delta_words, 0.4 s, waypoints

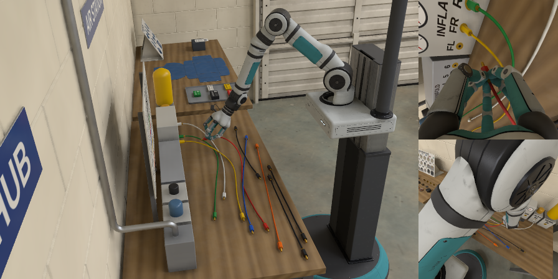R -54 1026 1850, -61 78 -16, 77 52 -38, 6, tips 0 -11 140, 10 -5 144, 9 7 142, -9 7 142, -11 -5 144. Base. Camera 1118, -3 49 87, 100 5 0

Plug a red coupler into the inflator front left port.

R left 44 down 16 near 18 tipaway 5 ccw 13 tipleft 16 open 9t500515489i468512471m478476472r521476473l533513470 B500500500
